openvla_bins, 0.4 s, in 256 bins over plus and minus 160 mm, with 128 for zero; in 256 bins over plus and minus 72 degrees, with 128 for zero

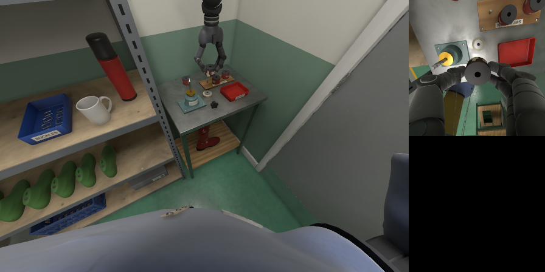R 29 -350 694, 0 58 82, 96 -24 17, 42, tips 0 -32 176, 15 32 178, -15 33 178. Base. Camera 1397, 0 -58 -82

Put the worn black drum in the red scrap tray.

191 124 164 128 123 121 46 128 128 128 128 128 128 128 128 128 128 128 128
